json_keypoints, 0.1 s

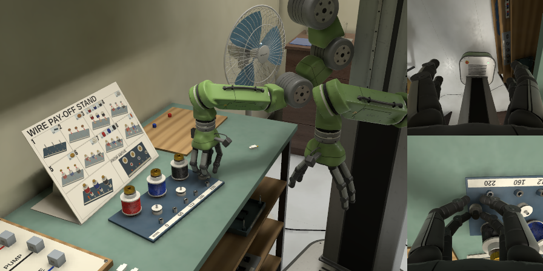R 400 -346 44, 0 0 -100, 99 11 0, 17, tips 18 -16 147, 18 16 147, -18 17 147, -18 -17 147. L 387 35 125, 0 0 -100, 0 -100 0, 126, tips 18 74 147, 18 -74 147, -18 -74 147, -18 74 147. Base. Camera 1255 439 748, -65 -61 -45, -67 74 -3
{"right": {"points": [400.2, -346.9, 163.6, 381.8, -348.5, 43.6, 418.3, -344.3, 43.6], "thumb": [18.5, -16.3, 146.8], "index": [18.4, 16.4, 146.9], "middle": [-18.4, 17.4, 147.1], "ring": [-18.4, -17.0, 146.8]}, "left": {"points": [387.2, 35.0, 244.9, 386.9, -38.0, 124.9, 387.0, 108.1, 125.0], "thumb": [18.4, 74.0, 146.6], "index": [18.4, -74.1, 146.5], "middle": [-18.4, -74.1, 146.5], "ring": [-18.4, 74.1, 146.5]}, "base": [0.0, 0.0, 0.000]}

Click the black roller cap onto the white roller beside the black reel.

{"right": {"points": [400.3, -346.9, 163.7, 386.1, -348.0, 43.7, 414.0, -344.8, 43.7], "thumb": [18.5, -11.3, 146.8], "index": [18.4, 10.4, 146.9], "middle": [-18.4, 11.4, 147.1], "ring": [-18.4, -11.0, 146.8]}, "left": {"points": [387.1, 35.0, 245.0, 386.9, -37.9, 125.0, 386.9, 108.2, 125.0]}}
